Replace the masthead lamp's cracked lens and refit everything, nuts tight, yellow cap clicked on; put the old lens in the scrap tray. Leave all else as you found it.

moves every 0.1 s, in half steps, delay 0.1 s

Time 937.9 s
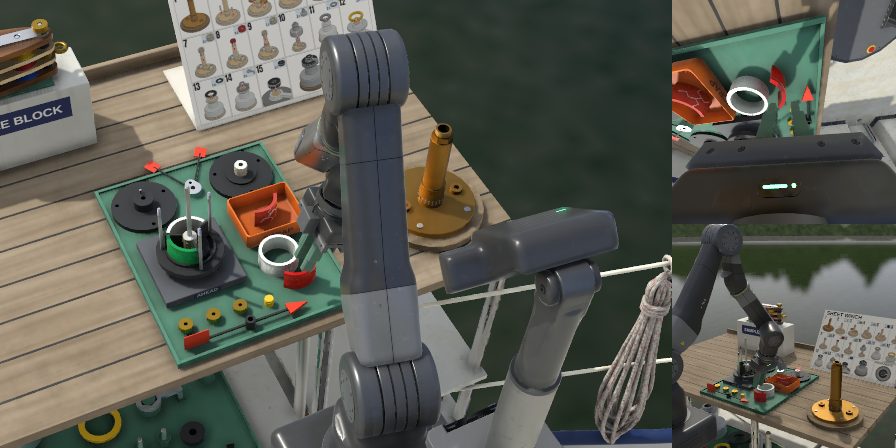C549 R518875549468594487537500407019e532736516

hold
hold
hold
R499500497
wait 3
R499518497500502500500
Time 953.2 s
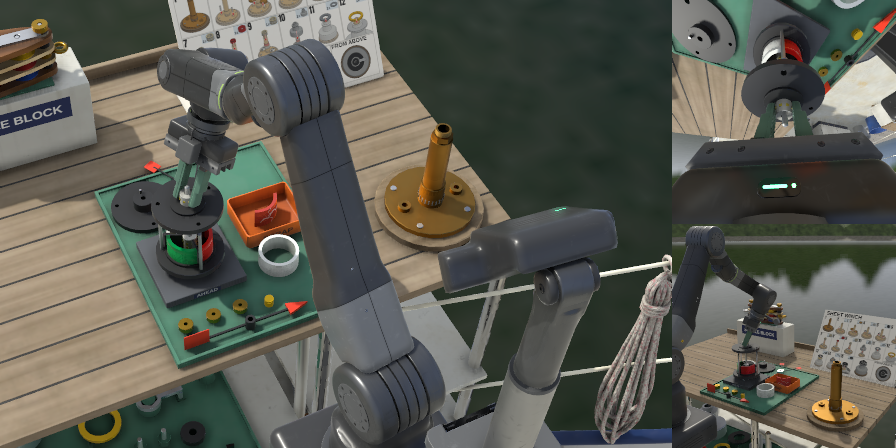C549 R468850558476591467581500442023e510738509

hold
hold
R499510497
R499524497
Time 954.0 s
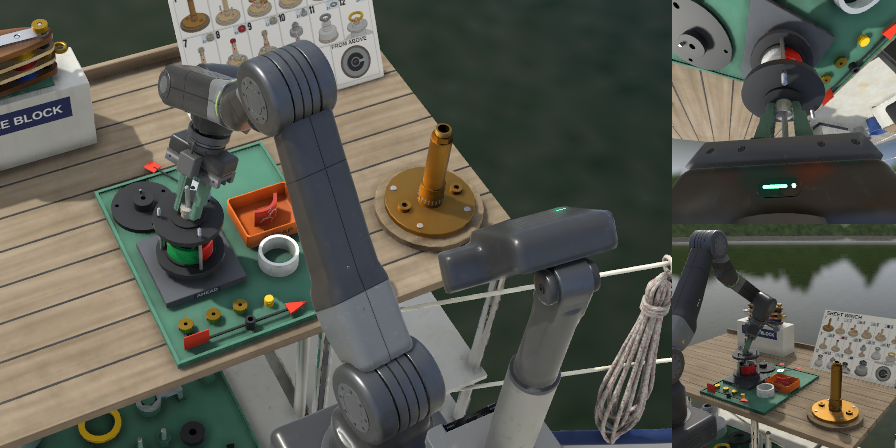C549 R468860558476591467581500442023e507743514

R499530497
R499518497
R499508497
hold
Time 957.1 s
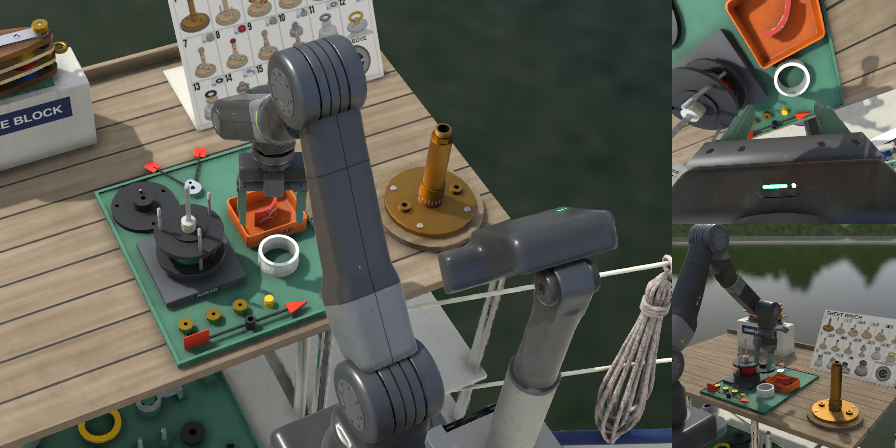C549 R506871562501600494595501531085e516737512

R508550503515466503500
R500524500
R501506498502496501500
hold
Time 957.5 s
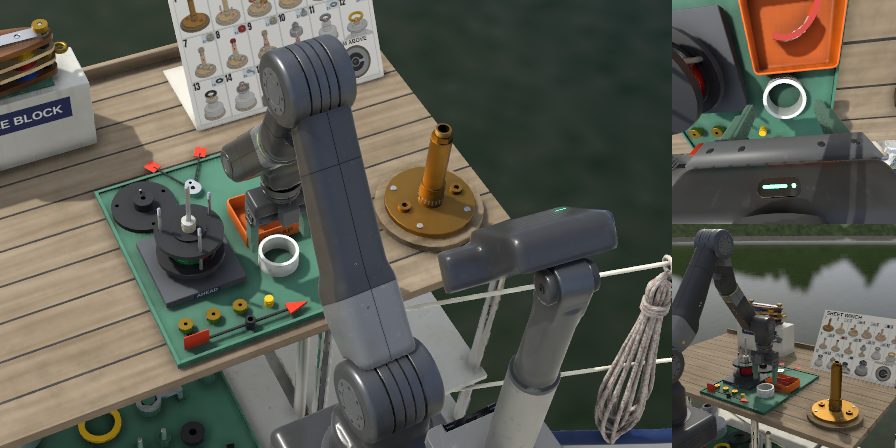C549 R507878563500600500589500545085e514740515

hold
R499518497
R501536498
R500536500
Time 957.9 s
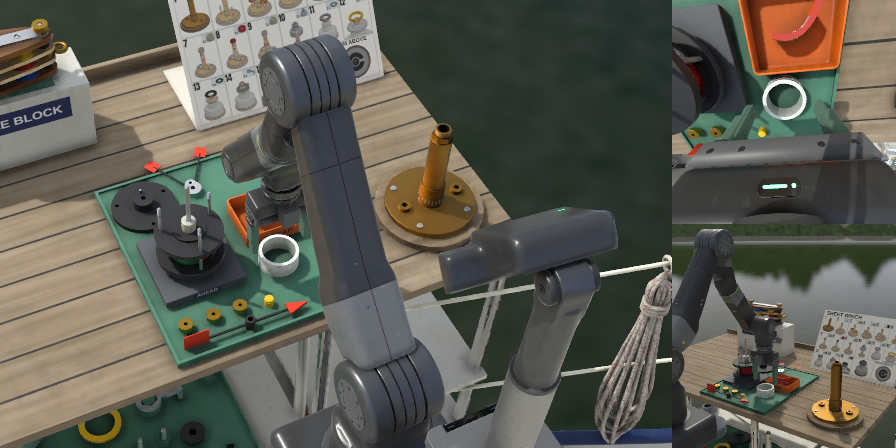C549 R507880563500600500589500545085e513742517

R501524498
R501512498
hold
hold
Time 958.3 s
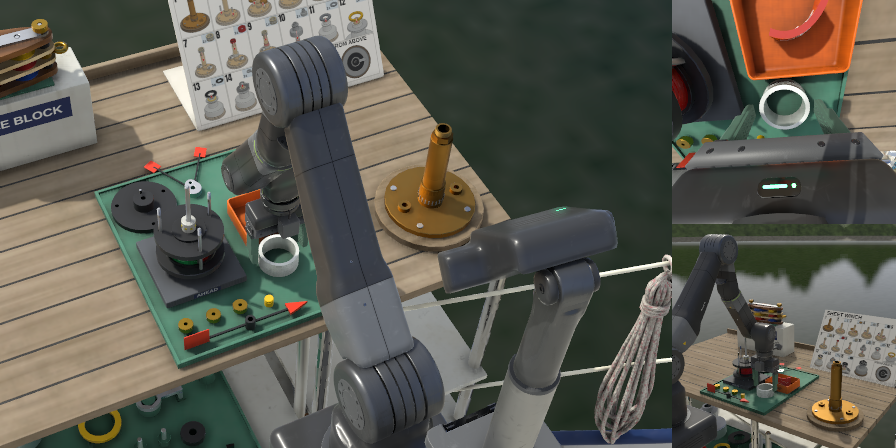C549 R507885563500600500589500545085e512745520

R501498498500500500495
hold
hold
hold
R499498497500500500495
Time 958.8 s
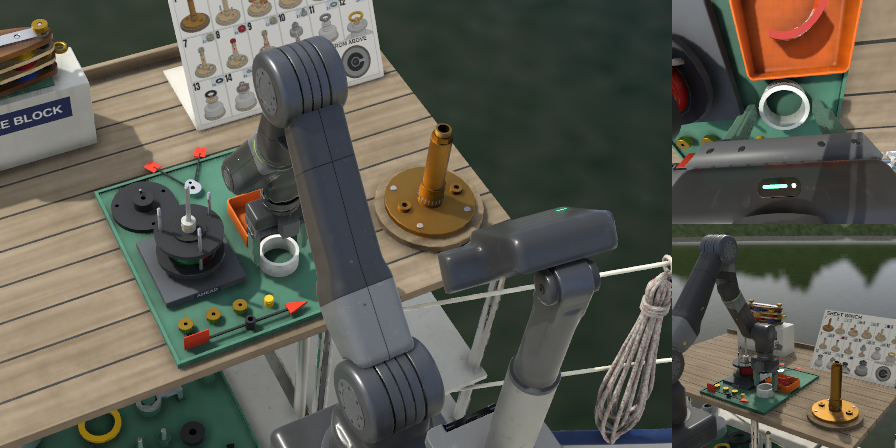C549 R507885563500600500589500545075e512745520

hold
R501500498500500500495
hold
R501500498500500500495
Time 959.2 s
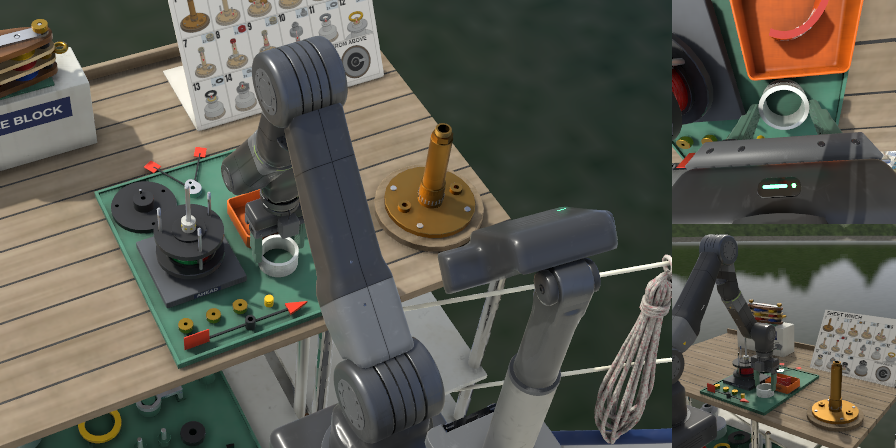C549 R507885563500600500589500545071e512745519

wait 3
R501488498
R501472498
R499442497
R498414499
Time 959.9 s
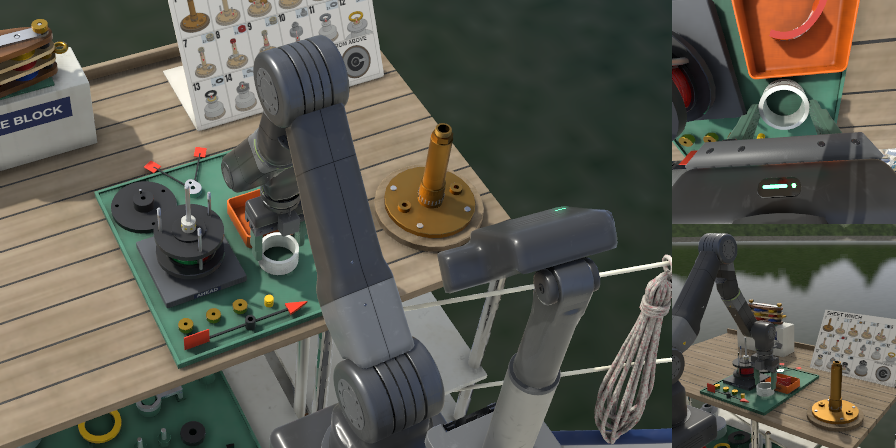C549 R507879563500600500589500545071e514741516

R494394498
R489386498
R483382496
R474384495
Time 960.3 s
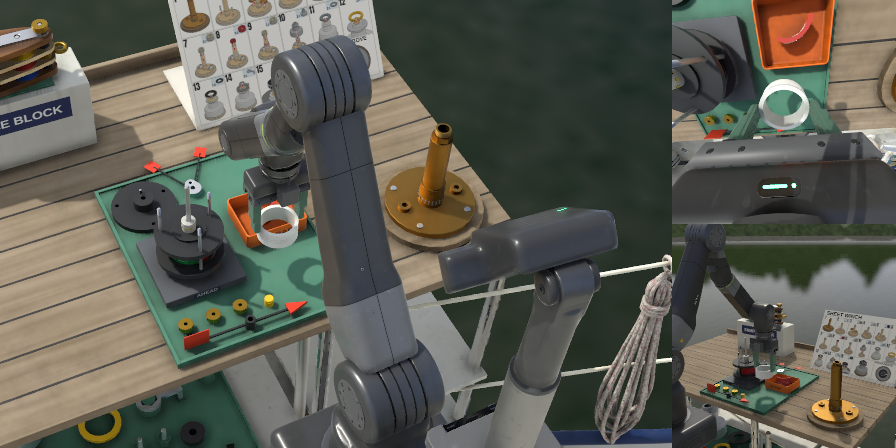C549 R505855563500600500589500545071e521729501

R463388495500500500500
R451394494
R432410491
R414432489
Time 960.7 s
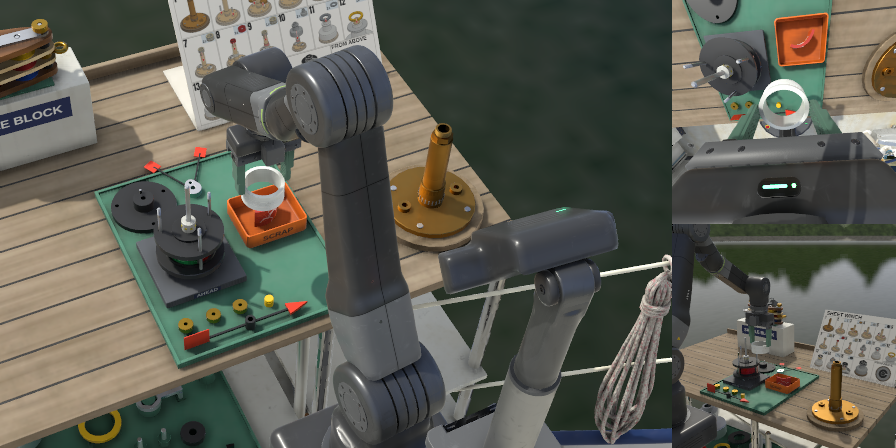C549 R494833561500600500589500545071e523724489

R398470488
R393504488
R408538490
R435560493
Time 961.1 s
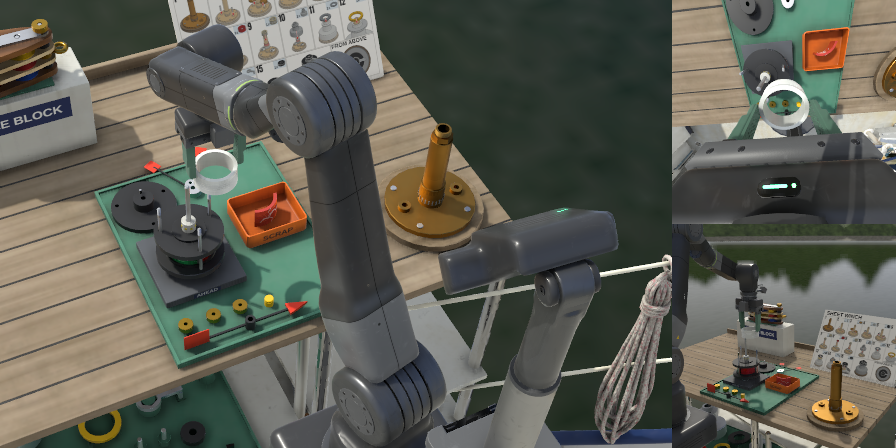C549 R473832559501600500589499545071e514727490

R467574495
R492578497
R503578499
R503574499
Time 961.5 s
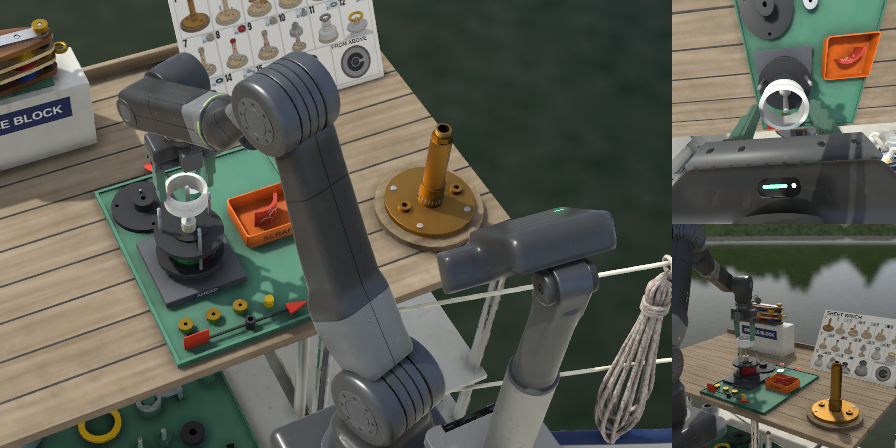C549 R468849559500600500589500545071e506733496

R503560499
R503540499
R503518499
hold
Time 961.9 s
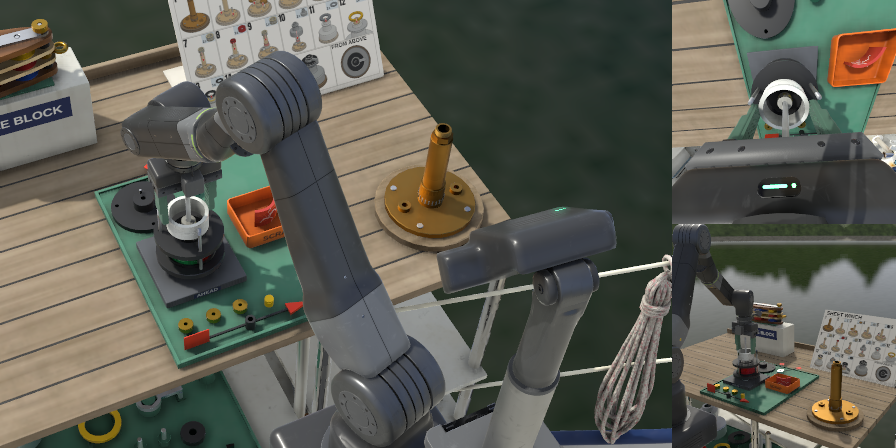C549 R468859559500600500589500545071e502736500

hold
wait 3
R504496498
hold
hold
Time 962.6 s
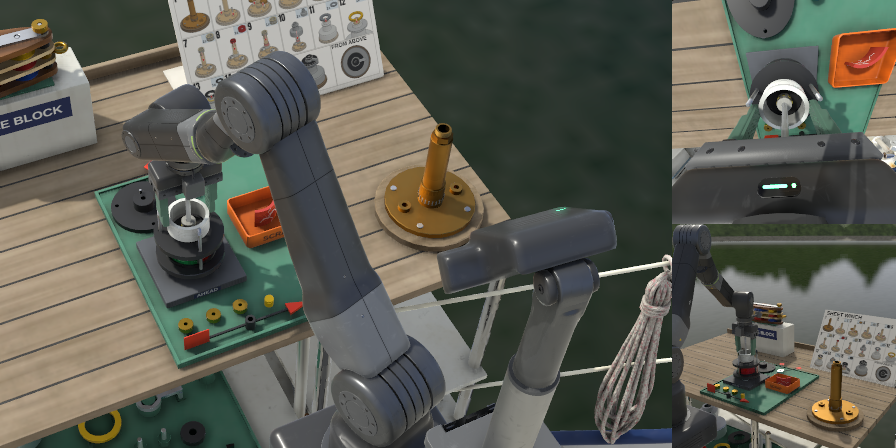C549 R469858559500600500589500545071e502736500

hold
R501504498
R500508500
R500512500
R501512498
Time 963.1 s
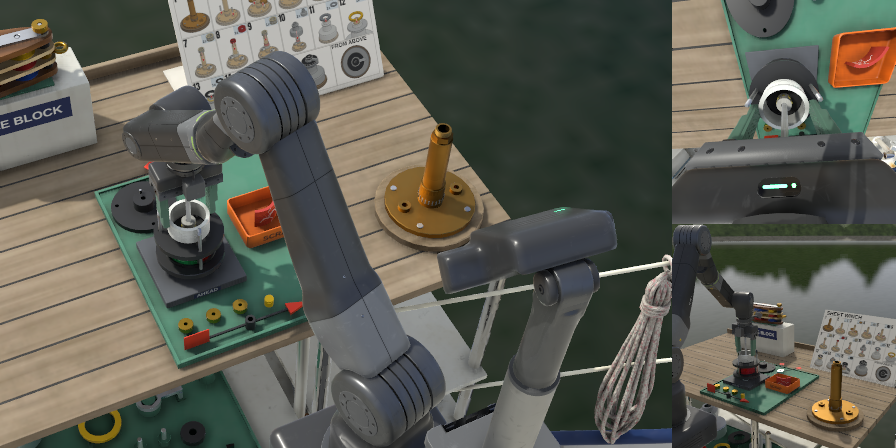C549 R468860559500600500589500545071e502737501

R502508497
hold
hold
R503502499500500500514
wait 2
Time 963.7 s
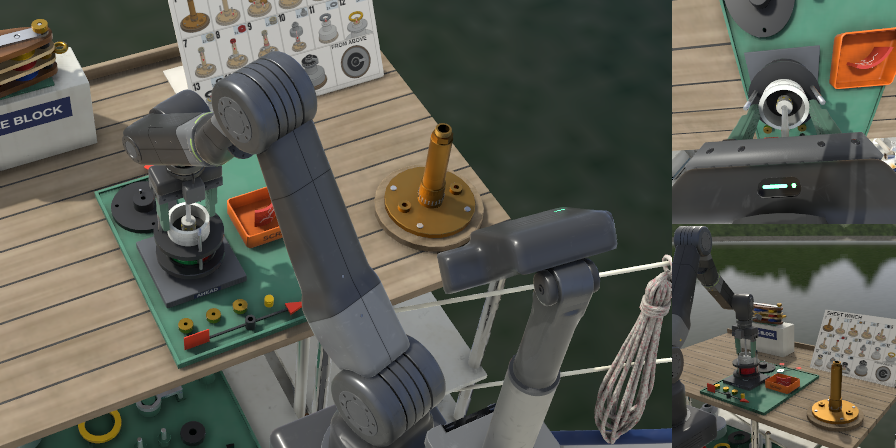C549 R468861559500600500589500545071e501737501

hold
hold
R501498498
R501494498
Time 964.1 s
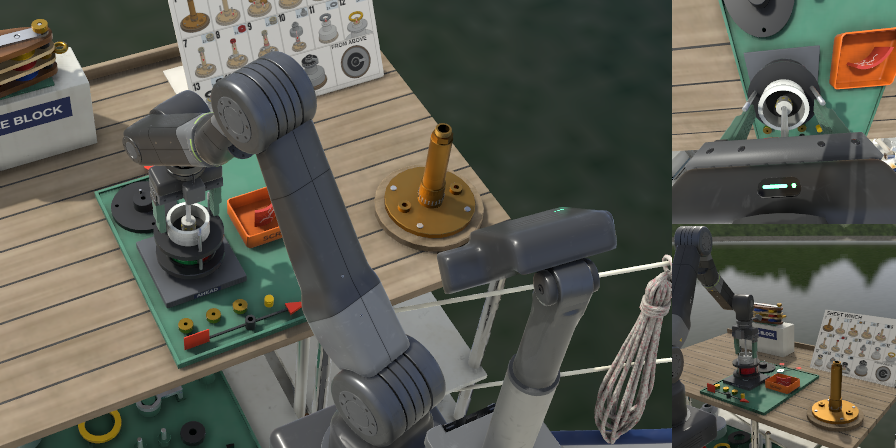C549 R469862559500600500589500545085e501738501

R501476498
R501456498
R501432498
R503416499
